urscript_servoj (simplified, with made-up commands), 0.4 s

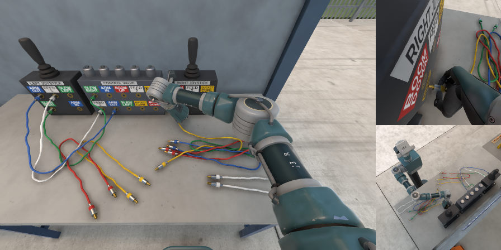R joints 83 4 -92 64 -119 94 -7, 660 52 27, 46 27 -85, -15 -92 -37, 0, tips 15 37 104, 18 58 109, 6 45 63, -10 43 56, -22 42 51. Torso joints 661. Base. Head 0 47. Camera 134 -1 522, 68 0 -73, 0 -100 0
servoj([1.4469, 0.0658, -1.6074, 1.1218, -2.0812, 1.6451, -0.1290])
rq_move(255)
set_thumb([0.015, 0.037, 0.104])
set_index([0.018, 0.058, 0.109])
set_middle([0.006, 0.045, 0.063])
set_ring([-0.010, 0.043, 0.056])
set_little([-0.022, 0.042, 0.051])
set_torso([0.661])
set_base([0.000, 0.000, 0.0000])
set_head([0.0002, 0.8210])

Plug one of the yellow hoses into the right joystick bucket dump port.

servoj([1.4463, 0.0923, -1.6073, 1.1993, -2.0792, 1.6690, -0.0836])
set_thumb([0.020, 0.060, 0.091])
set_index([0.024, 0.033, 0.092])
set_middle([0.006, 0.045, 0.062])
set_ring([-0.010, 0.043, 0.055])
set_base([0.000, 0.000, 0.0001])
